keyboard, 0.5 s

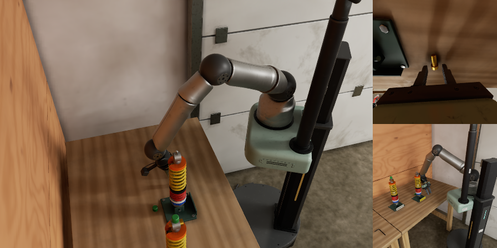R -23 1146 952, 39 91 17, -42 0 91, 37. Base. Camera 1168, 0 67 74, 100 0 0

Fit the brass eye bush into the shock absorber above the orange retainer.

> d11 r4 w5 k5 j12 z3
